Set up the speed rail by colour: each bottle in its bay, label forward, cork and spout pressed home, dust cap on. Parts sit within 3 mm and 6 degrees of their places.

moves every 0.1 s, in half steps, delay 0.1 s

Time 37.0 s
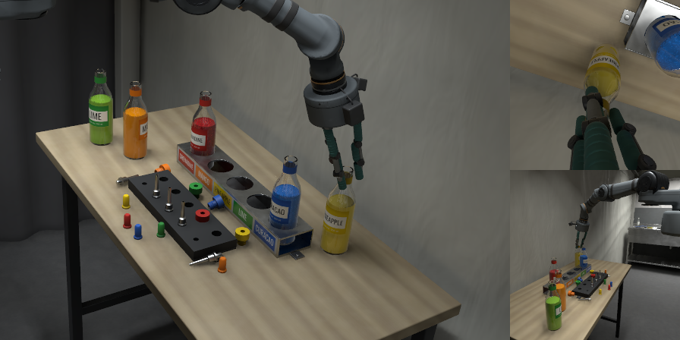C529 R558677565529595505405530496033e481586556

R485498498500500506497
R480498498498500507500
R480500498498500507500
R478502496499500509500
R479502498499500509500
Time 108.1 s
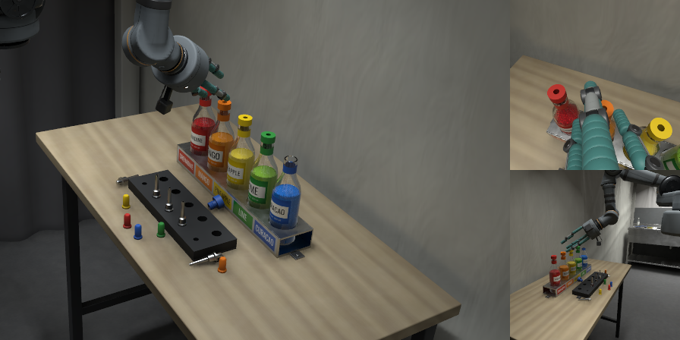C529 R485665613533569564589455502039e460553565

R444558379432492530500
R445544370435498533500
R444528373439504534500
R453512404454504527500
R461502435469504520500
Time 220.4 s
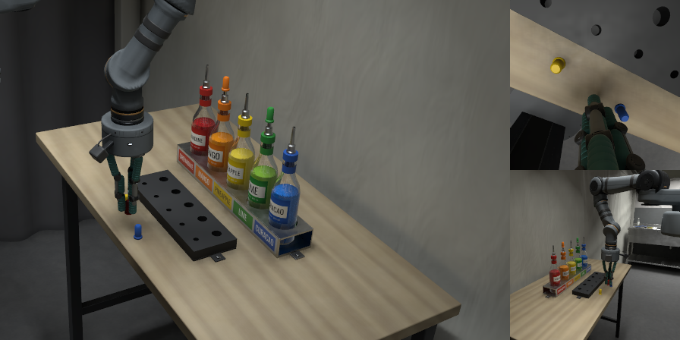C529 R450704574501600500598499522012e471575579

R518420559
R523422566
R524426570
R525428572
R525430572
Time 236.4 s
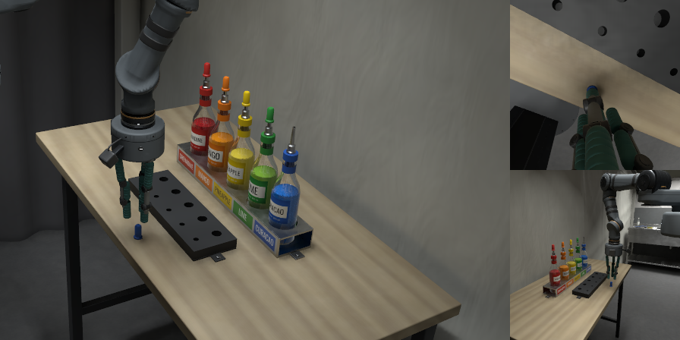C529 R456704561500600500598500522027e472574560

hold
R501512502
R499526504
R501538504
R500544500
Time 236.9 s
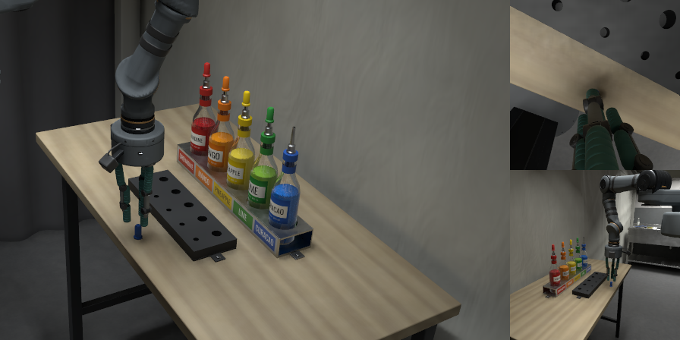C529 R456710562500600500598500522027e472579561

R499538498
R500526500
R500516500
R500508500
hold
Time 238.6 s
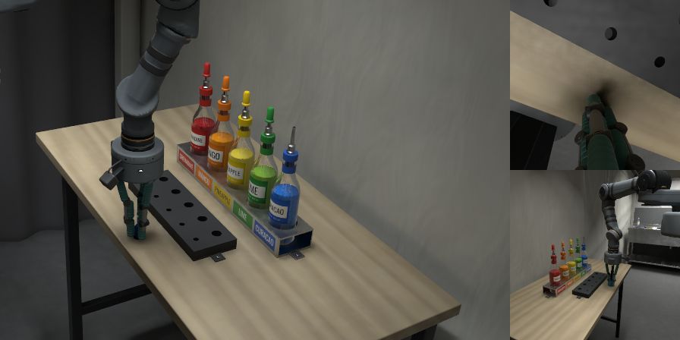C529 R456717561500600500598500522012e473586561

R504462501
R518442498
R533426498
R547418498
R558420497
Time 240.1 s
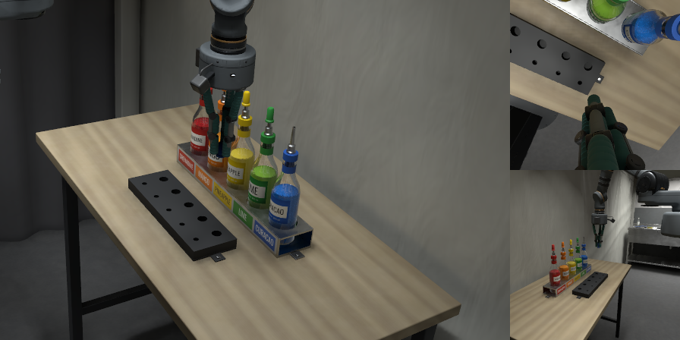C529 R499660559500600500598500522012e465539557

R583440512
R587448517
R587460525
R581472531
R561486529
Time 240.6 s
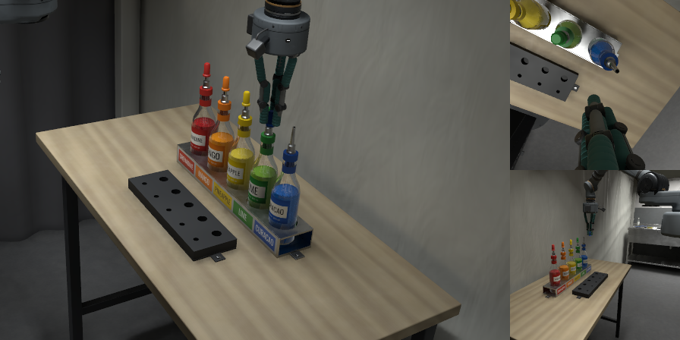C529 R522646564499600499598501522012e472547557

R543496522
R523500512
hold
hold
hold
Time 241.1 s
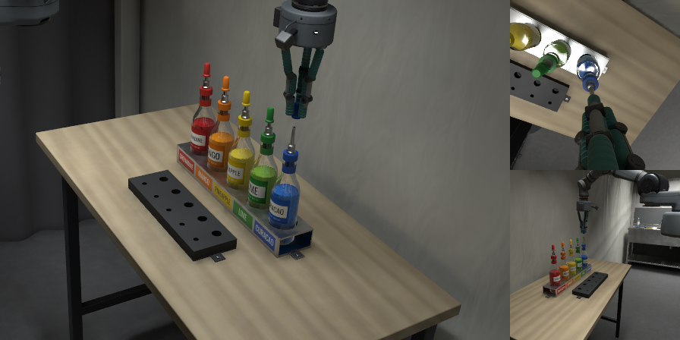C529 R530645568500600500598500522012e475552558

R499510503
R497522503
R496524501
R498520501
R500518500
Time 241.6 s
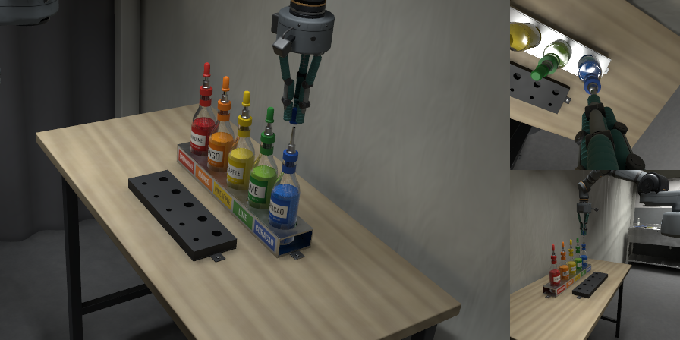C529 R529649568500600500598500522012e476553558

R502520499
R502522499
R500522500
R500520500
R500516500
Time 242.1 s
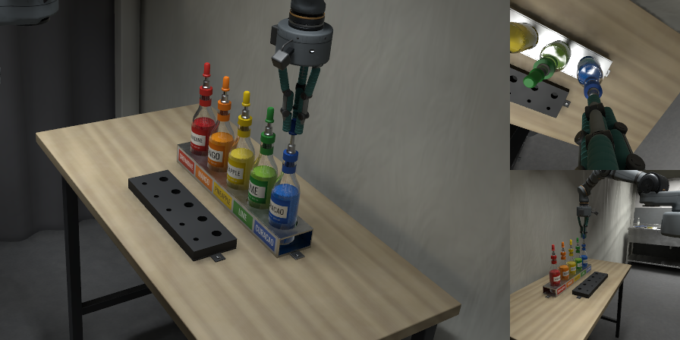C529 R529655568500600500598500522012e477556558

R500510500
R500506500
hold
hold
R501500502500500500515
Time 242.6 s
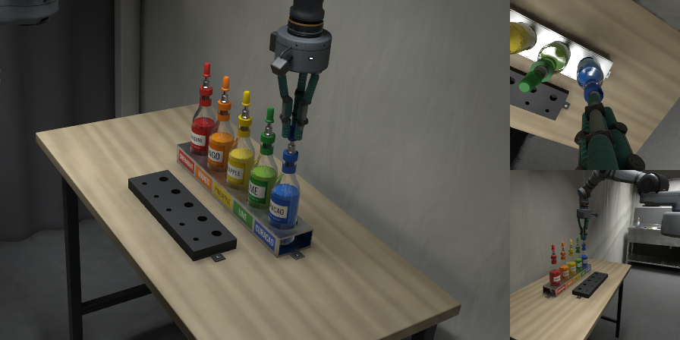C529 R529657568500600500598500522012e477557559

hold
hold
hold
R499498498
R497486499
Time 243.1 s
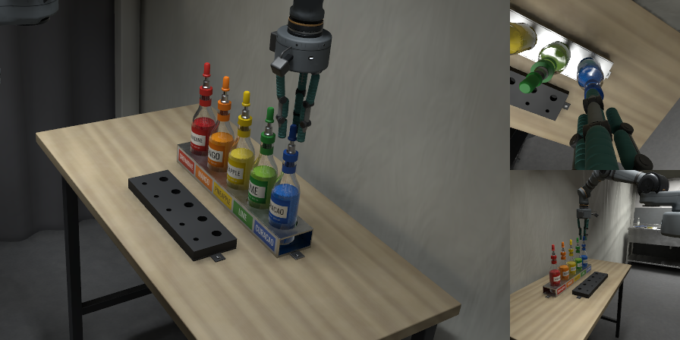C529 R529657568500600500598500522027e477557559

R489472499
R464466499500504500500
R436470497500510500533
R417478496500520500500
R409488497501528502540
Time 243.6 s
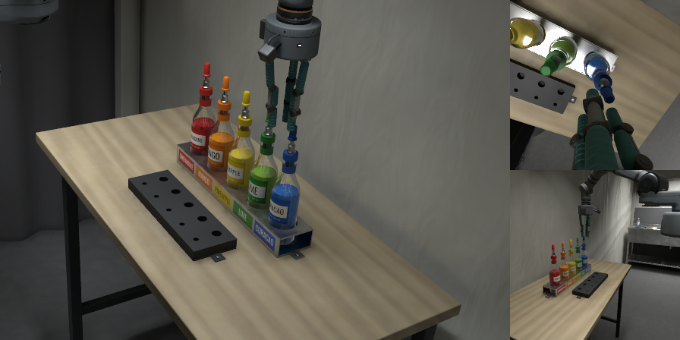C529 R519650568501600500599499516028e468543559

R405498496499532503540
R404504494499532503540
R409504497501532502540
R417504496501530502540
R436504497499524504540
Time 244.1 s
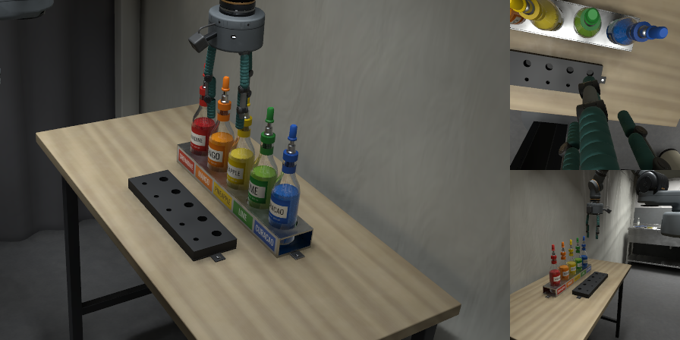C529 R494649566502600500599499486069e454530561

R460504498499518504540
R480504498499510503540
R494502500501502502536
hold
R500500500500500500500
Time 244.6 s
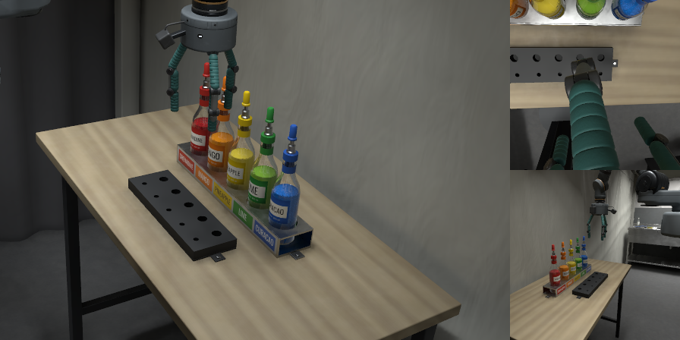C529 R486650566500600500597500475114e451529562

R500500500
hold
R503500501
R516498510
R531496520500500500460
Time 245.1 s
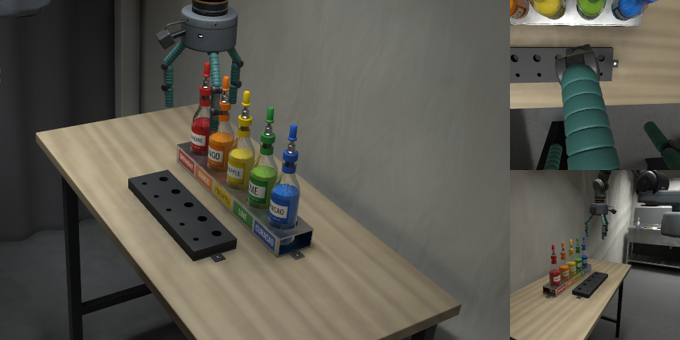C529 R487650566500600500597500475128e452529562

R542494527500498500460
R549492531500498500460
R552492532500498500460
R552492532500498500460
R552492534500498500460
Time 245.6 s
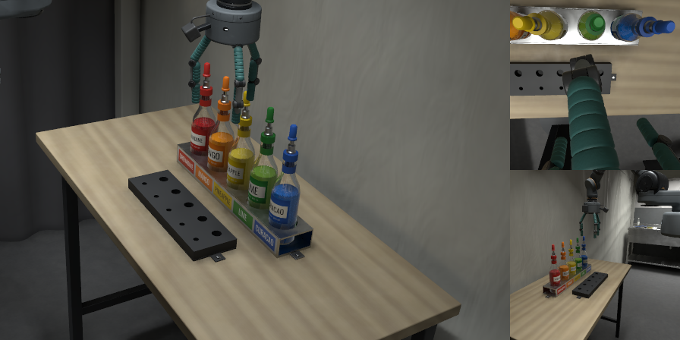C529 R499648574499600500597500476102e458535566

R552492534501498497460
R552492532501498497460
R551492530502498499465
R547494529
R536496522
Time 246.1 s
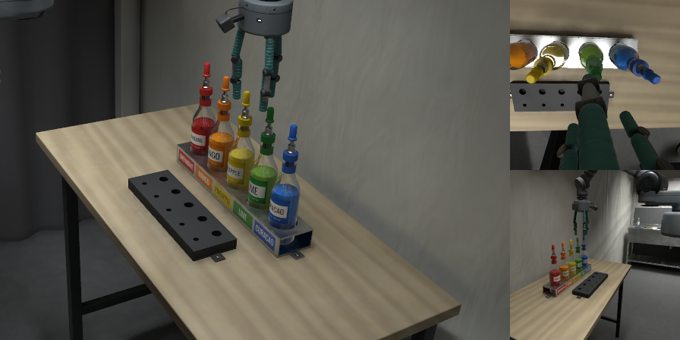C529 R513646583499600500597501478057e466544569

R521498512499498498500
R508498504
hold
hold
R504518499
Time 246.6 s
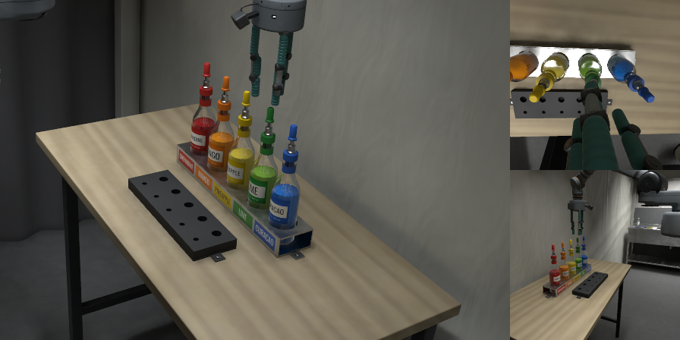C529 R517645586500600500598500479044e467546570

R506536500
R506552500
R504560499
R499564498
R500560500
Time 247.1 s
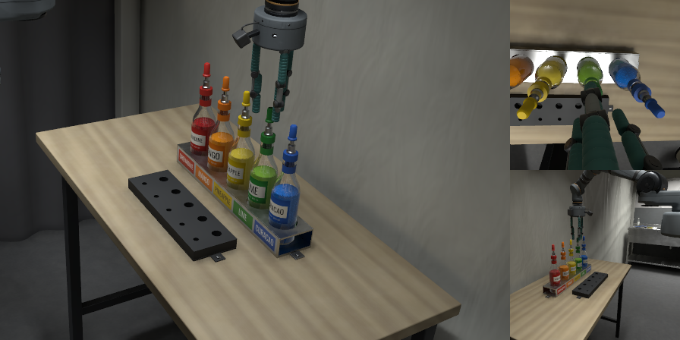C529 R518658585499600500598500479044e471554571

R500548500
R500536500
R500522500
R500510500
hold
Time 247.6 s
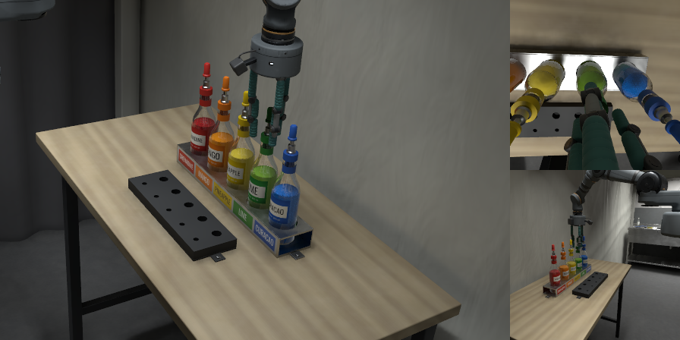C529 R518668586500600500598500479044e473559572

R500500500
hold
R500500500500500500474
hold
hold
hold
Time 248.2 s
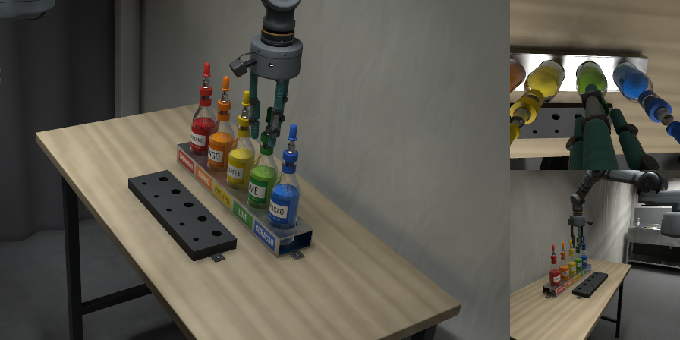C529 R518668586500600500598500479030e473559572

hold
hold
hold
hold
hold
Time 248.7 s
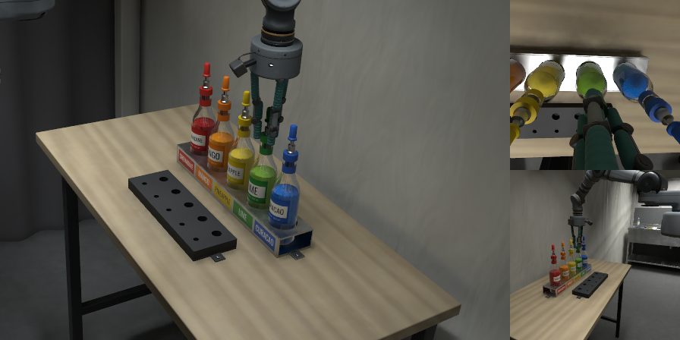C529 R518668586500600500598500479027e473559572

hold
R500500500500492500500
R500500500500484500500
hold
R500500500500496500500
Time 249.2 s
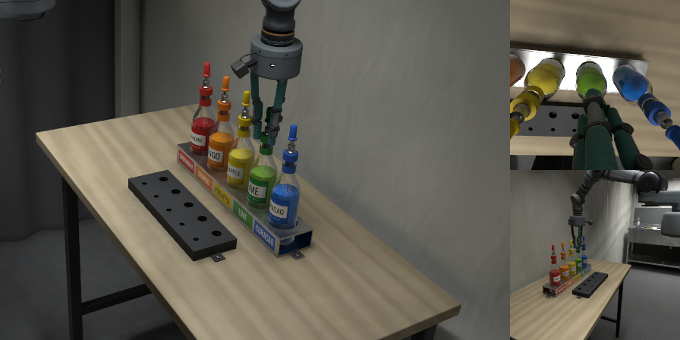C529 R518668586500600500599500486027e473559572

hold
hold
R500500500500500500517
hold
hold
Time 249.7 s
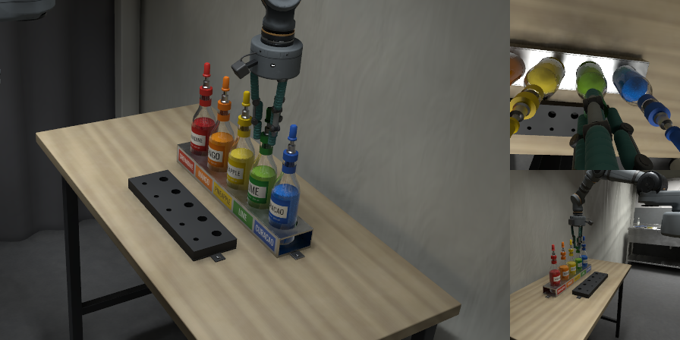C529 R518668585500600500599500486031e473559572

hold
hold
hold
R500492500
R500476500
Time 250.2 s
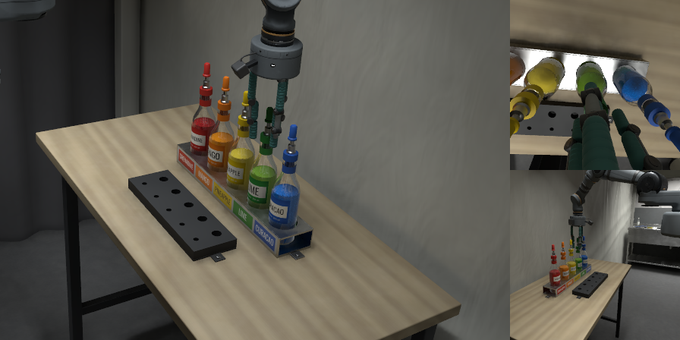C529 R518668586500600500599500486044e473558572

R494456502e483470505
R485436505
R464432511500502500500
R440442517
R424458517500504500516
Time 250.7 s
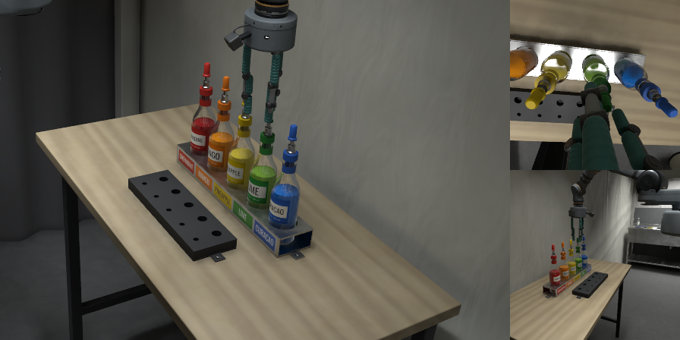C529 R511652588501600500599499485044e464544573

R413474510499506503500
R412484492499508503540
R417486467499508503540
R427488447499508503540
R437496438501508502540
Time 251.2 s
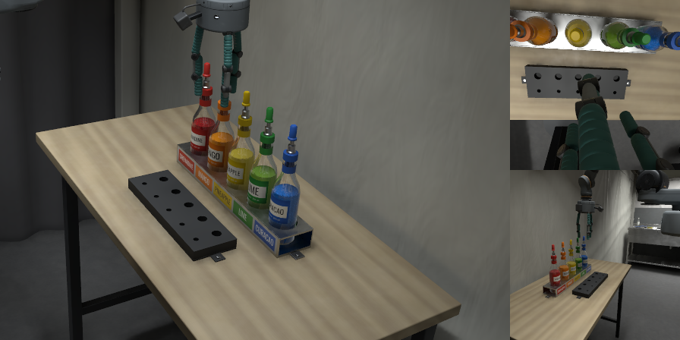C529 R488647583501600500598499478075e449529572

R452508448501506502540
R473520468499504503540
R489520485499504503535
R496512495
R499502498498500501500
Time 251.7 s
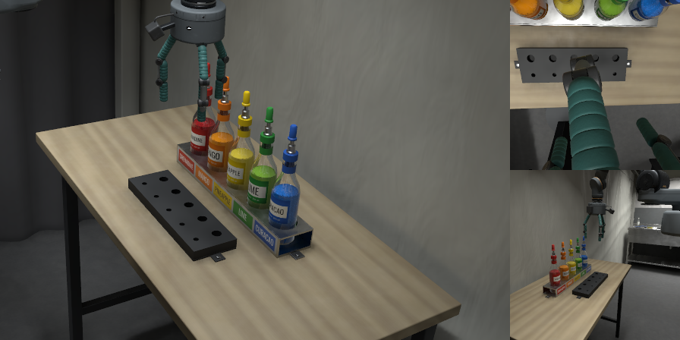C529 R481650575500600501597500474119e448528568

hold
hold
hold
R519498507
R536494510500500500460
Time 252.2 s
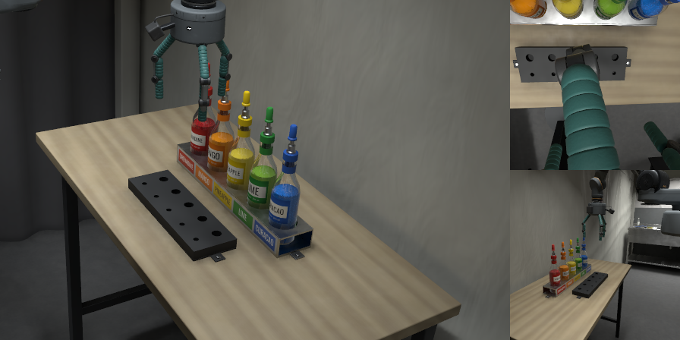C529 R482650575500600500597500475127e449528568

R550494514500498500460
R560494517500498500460
R560492519500498500460
R562492518502498499460
R562492518502498499460
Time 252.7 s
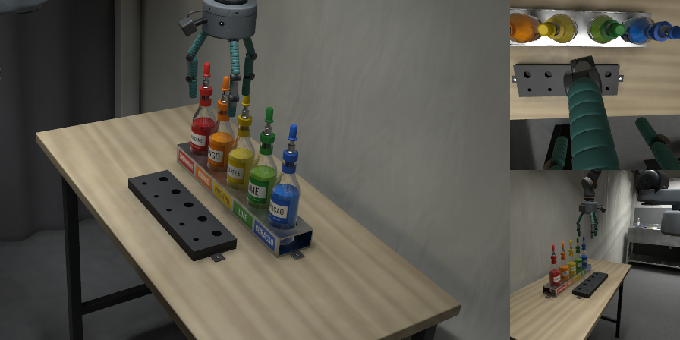C529 R498648580499600500597501476099e456534569

R562492518501498497460
R562492518501498497460
R560492519500498500463
R553494515
R543496512
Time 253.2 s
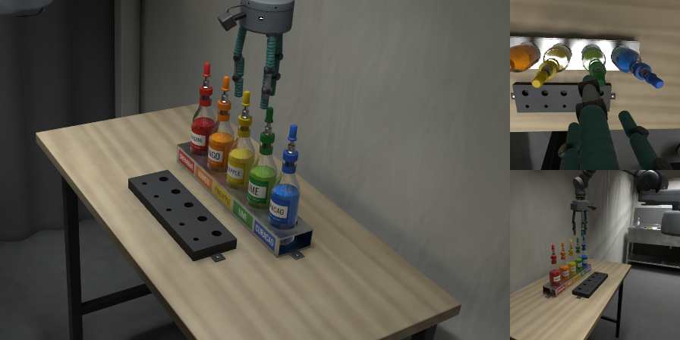C529 R514646585499600499597501478054e465543570

R525498507501498497500
R507498502
R501498502501500497500
hold
R500504500
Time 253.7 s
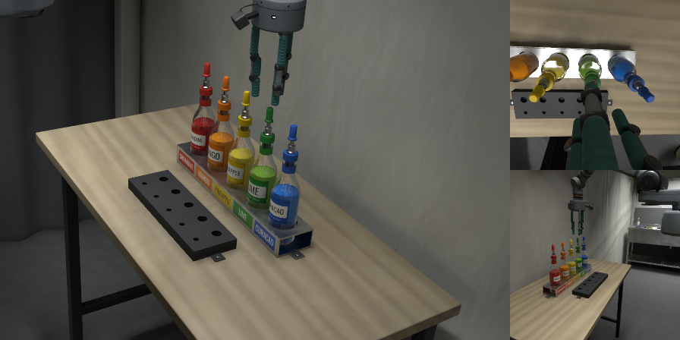C529 R517645586500600500598500478044e467545570

R503518501
R504534501
R504550501
R502560499
R500564500
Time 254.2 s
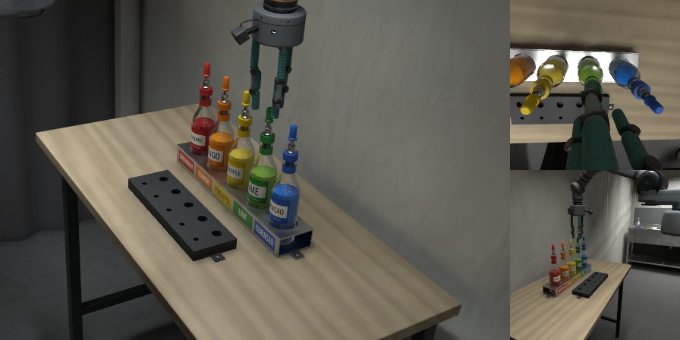C529 R518656586500600500598500478044e470551571

R500560500
R500548500
R502534499
R502520499
R500510500
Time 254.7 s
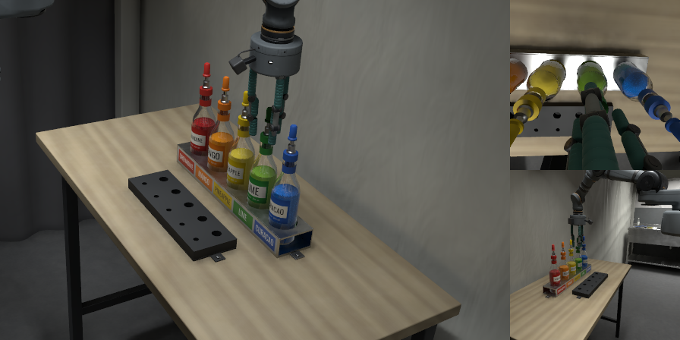C529 R518668586500600500598500478044e473558572

hold
hold
hold
R500500500500500500475
hold
hold
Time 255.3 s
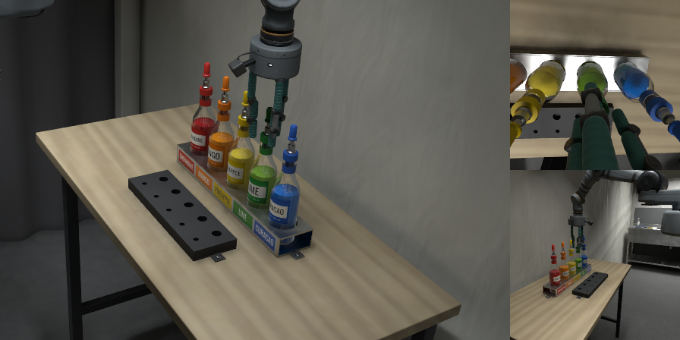C529 R518668586500600500598500478039e473559572

hold
hold
hold
hold
hold
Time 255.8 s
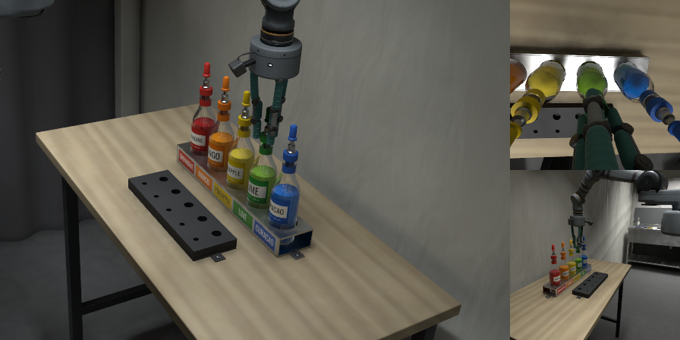C529 R518668586500600500598500478027e473559572

hold
hold
R500500500500510500500
R500500500500518500500
R500500500500514500500
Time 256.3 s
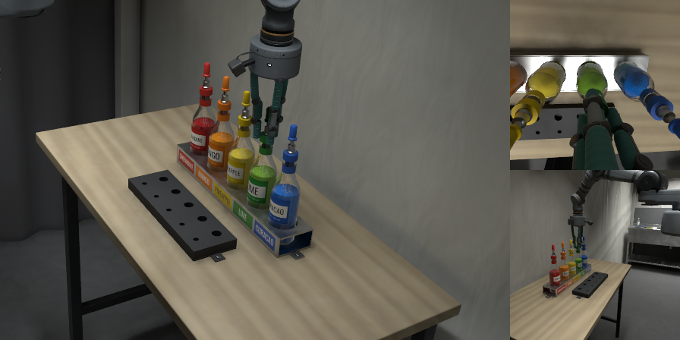C529 R518668586500600500596500472027e473559572

hold
hold
R500500500500500500517
hold
hold
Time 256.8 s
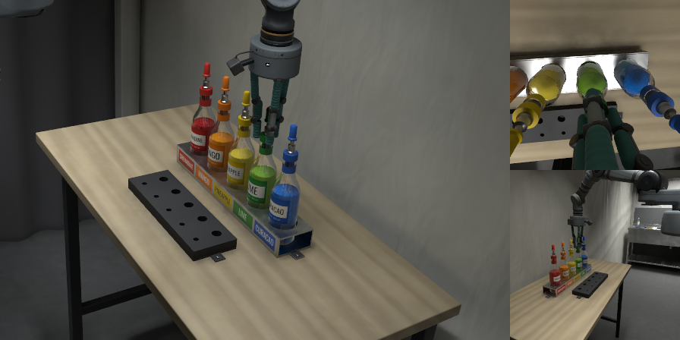C529 R518668586500600500595500470033e473559572

hold
hold
hold
R500496500
R500482500
R496462501
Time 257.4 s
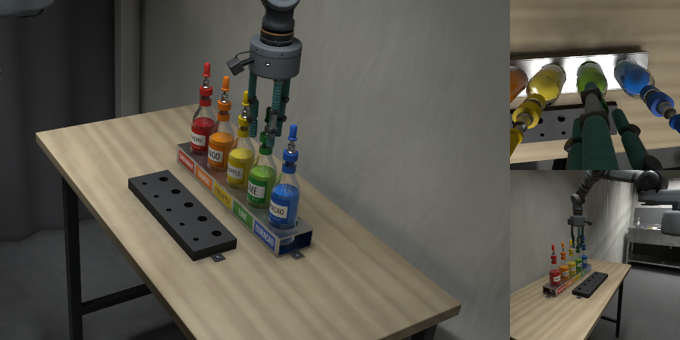C529 R518667586500600500595500470044e473558572

R483438505
R466426511500498500516
R436442516
R411466517498498501540e436436522
R401484499499496503540e437446513
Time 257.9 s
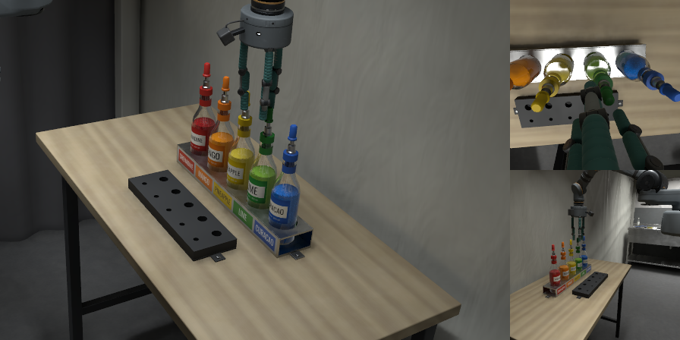C529 R507652588501600501596499470054e461541575

R402492474499496503540
R413496450499496503540
R427496441501496502540
R445498450499498503540
R464500465499498503535
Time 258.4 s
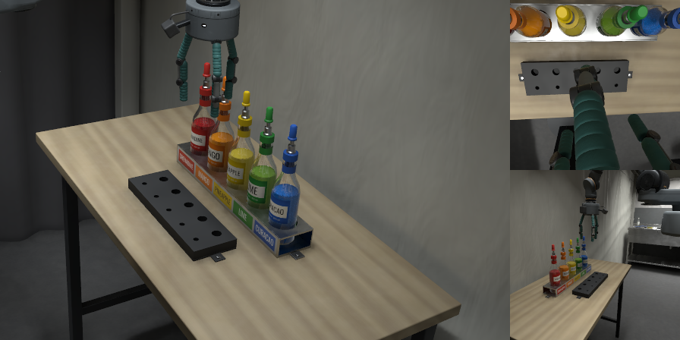C529 R484650578501600501597499474098e448529570

R484500482
hold
hold
hold
hold
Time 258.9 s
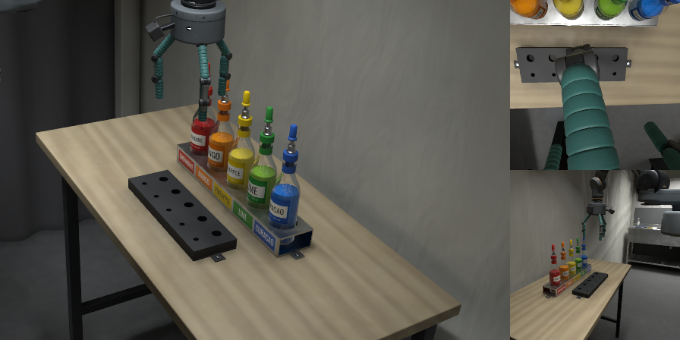C529 R481650575500600500597500475128e448528568

hold
hold
hold
hold
hold
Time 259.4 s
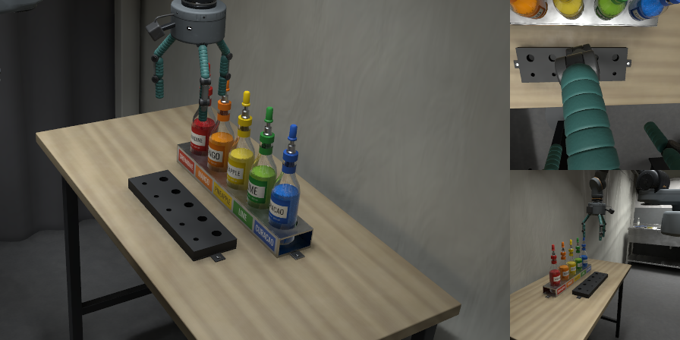C529 R481650575500600500597500475128e448528568

hold
hold
hold
hold
hold
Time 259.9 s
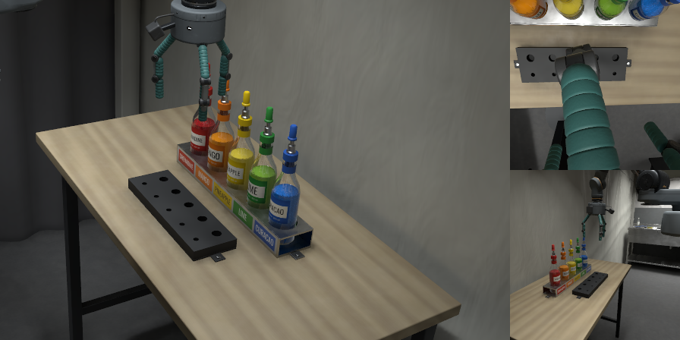C529 R481650575500600500597500475128e448528568

done
